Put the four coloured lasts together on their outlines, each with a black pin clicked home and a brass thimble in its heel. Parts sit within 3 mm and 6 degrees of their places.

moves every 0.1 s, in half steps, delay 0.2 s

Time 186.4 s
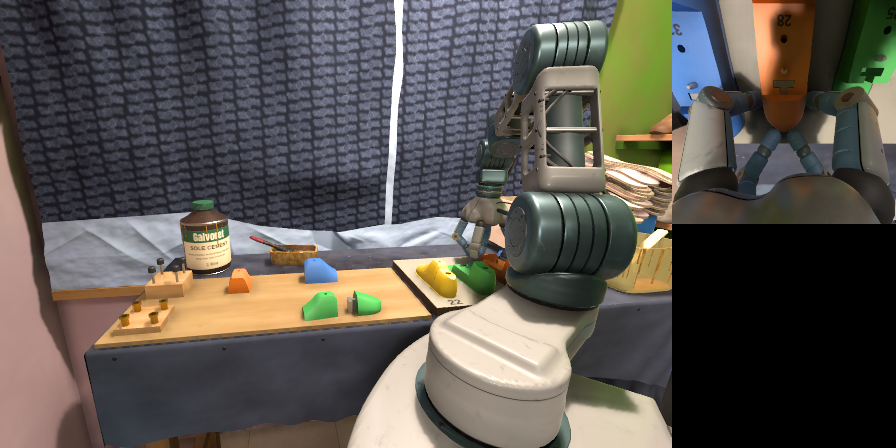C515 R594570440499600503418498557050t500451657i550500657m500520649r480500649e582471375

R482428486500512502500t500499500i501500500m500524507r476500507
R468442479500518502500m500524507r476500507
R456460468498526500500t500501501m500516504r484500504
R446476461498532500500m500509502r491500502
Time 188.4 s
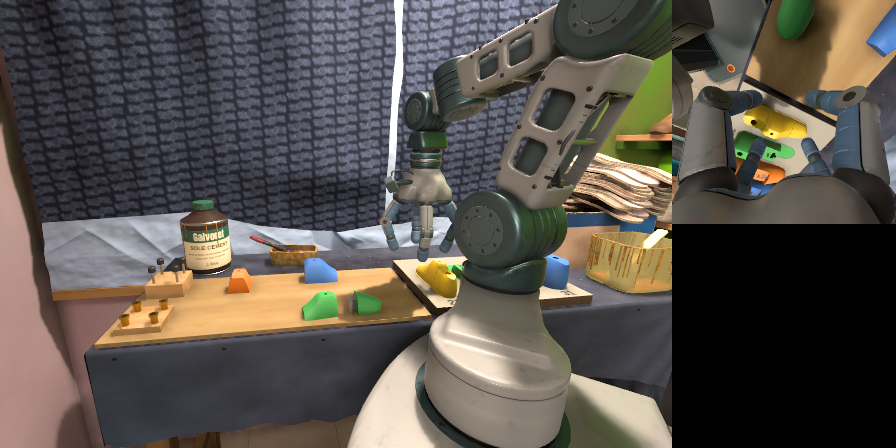C515 R540553401501600502519498598082t500450658i551500657m500550657r450500657e575470339

R441534458498536500500e510494537
R446544461498532502500e498488542
R456548468498528502500e486484542
R465542476498522502500e481486534
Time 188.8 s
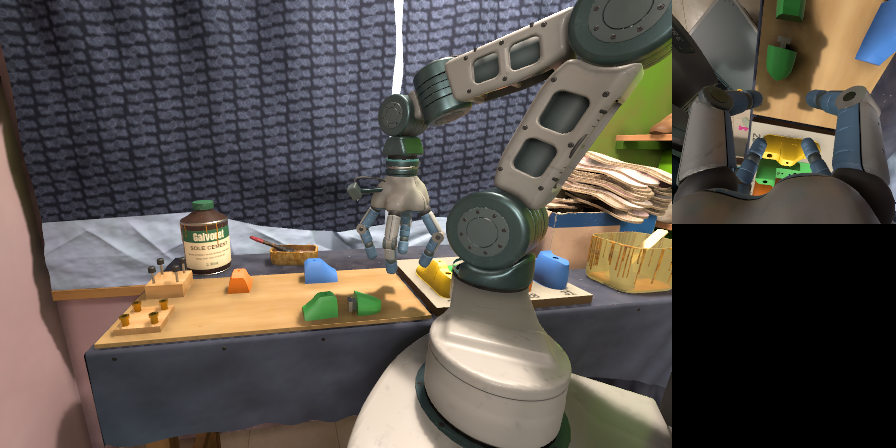C515 R528558391501600501545498589082t500450658i551500657m500550657r449500657e578469346

R478530484498514502500e484490522
R487516491500508502500
hold
R498502498
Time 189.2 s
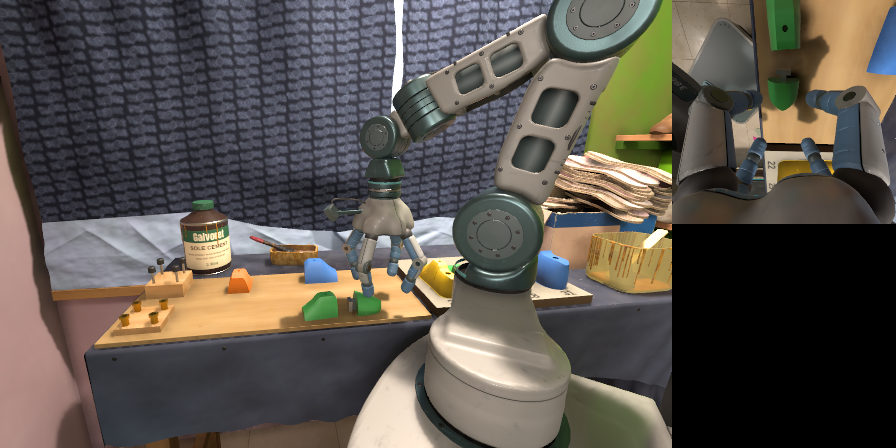C515 R521566387501600500557499582082t500450658i551500657m500550657r449500657e575467352

hold
hold
R500502500
R500506500498500502500
R500510500
